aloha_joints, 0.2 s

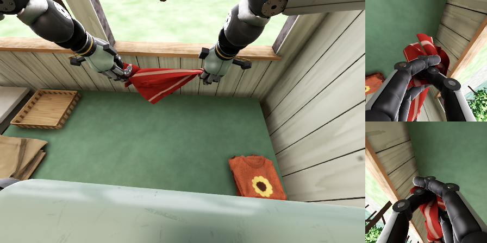R joints 127 28 -109 117 -62 3 1, 549 -47 461, 42 19 -89, -91 5 -42, 0, tips 0 8 139, 23 -11 140, 0 18 151, -23 -11 141. L joints 126 65 -107 124 -69 5 -23, 540 255 464, 44 -22 -87, 90 15 42, 0, tips 0 -7 140, 23 13 139, 0 -20 151, -23 11 140. Torso joints 890. Base. Head 5 57. Camera 125 6 802, 54 4 -84, 8 -100 0
[2.199, 1.136, -1.875, 2.158, -1.209, 0.081, -0.407, 0.00, 0.000, -0.007, 0.140, 0.023, 0.013, 0.139, 0.000, -0.020, 0.151, -0.023, 0.011, 0.140, 2.210, 0.495, -1.903, 2.042, -1.086, 0.052, 0.017, 0.00, 0.000, 0.008, 0.139, 0.023, -0.011, 0.140, 0.000, 0.018, 0.151, -0.023, -0.011, 0.141, 0.890, 0.000, 0.000, 0.000, 0.079, 1.000]

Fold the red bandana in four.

[2.153, 1.192, -1.880, 2.191, -1.148, 0.031, -0.377, 0.00, 0.000, -0.021, 0.128, 0.023, 0.014, 0.139, 0.000, 0.012, 0.139, -0.023, 0.010, 0.140, 2.213, 0.468, -1.897, 2.020, -1.097, 0.063, 0.021, 0.00, 0.000, 0.020, 0.130, 0.023, -0.011, 0.139, 0.000, -0.013, 0.138, -0.023, -0.014, 0.140, 0.890, 0.000, 0.000, 0.000, 0.078, 0.998]
